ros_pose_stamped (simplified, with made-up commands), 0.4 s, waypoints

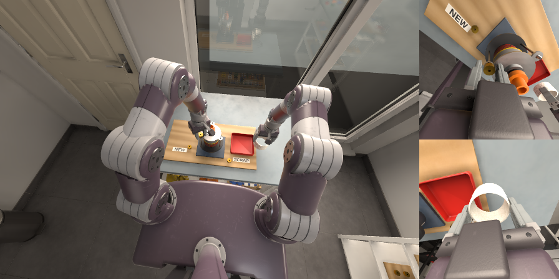R 483 -241 104, 0 0 -100, -1 -100 0, 84. L 422 105 193, 1 0 -100, 59 -81 1, 33. Base. Head 7 60. Camera 10 7 885, 49 6 -87, 12 -99 0
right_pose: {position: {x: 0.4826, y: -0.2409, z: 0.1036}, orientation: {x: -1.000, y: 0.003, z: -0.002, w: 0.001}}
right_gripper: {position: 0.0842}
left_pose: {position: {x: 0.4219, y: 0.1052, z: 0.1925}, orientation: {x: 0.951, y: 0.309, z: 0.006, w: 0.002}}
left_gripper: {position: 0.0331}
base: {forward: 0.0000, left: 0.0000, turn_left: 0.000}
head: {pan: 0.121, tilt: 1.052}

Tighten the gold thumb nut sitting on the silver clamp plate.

right_pose: {position: {x: 0.4826, y: -0.2410, z: 0.1042}, orientation: {x: -1.000, y: 0.003, z: -0.002, w: 0.001}}
right_gripper: {position: 0.0742}
left_pose: {position: {x: 0.4222, y: 0.1051, z: 0.1933}, orientation: {x: 0.694, y: 0.720, z: 0.000, w: 0.003}}
base: {forward: 0.0000, left: 0.0002, turn_left: 0.000}
